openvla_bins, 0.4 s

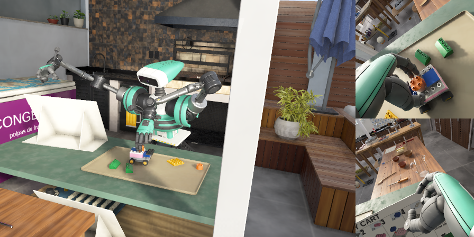R -722 -215 1532, 53 74 -42, -72 14 -68, 22, tips 16 21 106, 17 73 107, 6 44 74, -10 40 66, -22 39 59. L -181 139 1347, -8 96 25, 15 -24 96, 43, tips 15 -18 124, 24 -76 126, 7 -76 125, -10 -41 61, -22 -40 56. Base. Camera 568, 7 -97 -25

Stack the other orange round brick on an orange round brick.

128 128 128 128 128 128 61 128 128 128 128 128 128 128 128 128 128 128 128 128 128 128 153 116 121 128 144 138 111 128 128 128 128 128 128 128 128 128 128 128 130 128 128 129 128 128 128
